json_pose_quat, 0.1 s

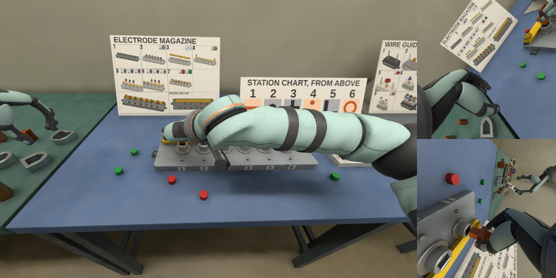R 616 51 85, 77 -1 -63, 0 100 0, 13, tips 13 22 104, 13 57 105, 5 38 53. L 563 342 137, 0 0 -100, -98 21 0, 35, tips 13 -15 105, 17 -63 106, 4 -63 105. Base. Head -3 18. Camera 294 -4 342, 76 -5 -65, -5 -100 2
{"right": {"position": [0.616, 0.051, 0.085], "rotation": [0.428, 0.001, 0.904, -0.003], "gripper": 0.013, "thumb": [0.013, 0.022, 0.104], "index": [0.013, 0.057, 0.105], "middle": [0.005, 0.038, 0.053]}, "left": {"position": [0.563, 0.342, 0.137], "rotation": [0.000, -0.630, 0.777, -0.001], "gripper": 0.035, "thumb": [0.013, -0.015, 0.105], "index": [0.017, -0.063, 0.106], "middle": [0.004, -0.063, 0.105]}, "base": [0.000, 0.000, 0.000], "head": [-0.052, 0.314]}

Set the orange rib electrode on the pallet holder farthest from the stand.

{"right": {"position": [0.614, 0.051, 0.084], "rotation": [0.444, 0.008, 0.896, 0.022], "gripper": 0.000, "thumb": [0.014, 0.039, 0.099], "index": [0.015, 0.040, 0.100]}, "left": {"rotation": [0.001, -0.630, 0.777, 0.000], "thumb": [0.012, -0.015, 0.105], "middle": [0.004, -0.064, 0.105]}}
